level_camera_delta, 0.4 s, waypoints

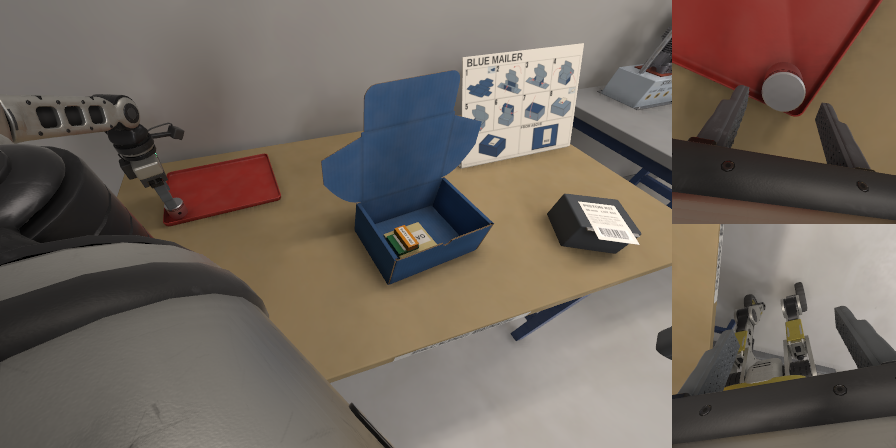R 293 210 33, 0 100 -1, 73 0 -68, 91. L -413 454 491, 0 100 0, 57 0 -82, 64. Base. Head 43 49. Camera 522, 0 75 66, 100 0 0

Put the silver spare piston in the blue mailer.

R500500499 L501533501500500500500 B500500500 E500500
